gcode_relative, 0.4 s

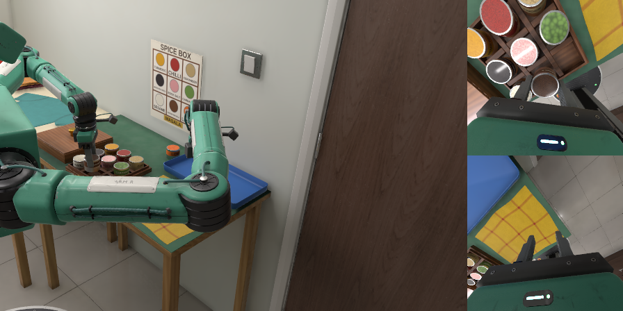R 567 -200 178, -1 0 -100, -27 -96 1, 44. L 391 222 76, 7 -5 -100, -49 -87 1, 53. Camera -32 -1078 814, 56 69 -46, 80 -59 10

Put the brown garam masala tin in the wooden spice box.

T2 G91 G1 X0.9 Y0.0 Z-1.1 A0.0 B0.0 C0.0 S43.1
